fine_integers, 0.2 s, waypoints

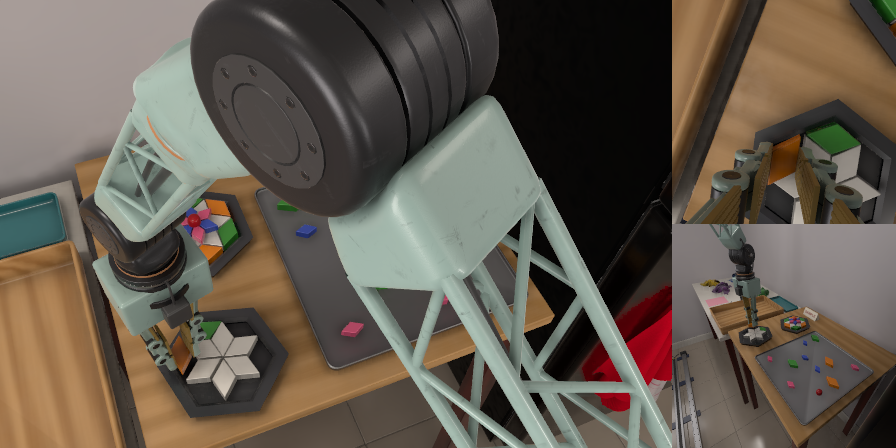R 689 327 69, 0 0 -100, 25 -97 0, 26. Camera 184 319 1026, 53 -25 -81, -38 -92 4
68916,32700,6900,31134,3972,42,2609

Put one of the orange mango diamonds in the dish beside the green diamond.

68743,32640,6456,31153,3956,50,2508
